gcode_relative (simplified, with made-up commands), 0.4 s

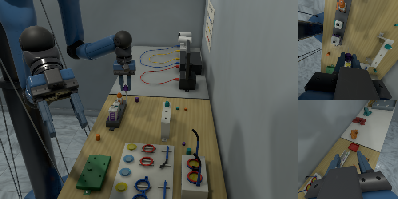R 354 -572 444, 49 -65 -58, -80 -60 0, 54. L 346 72 209, 1 1 -100, 100 9 1, 23. Base. Camera 575 -1009 766, -10 86 -49, 99 11 0

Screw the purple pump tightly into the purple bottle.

T2 G91 G1 X-57.7 Y2.0 Z-1.8 A0.0 B-0.1 C28.8 S13.6
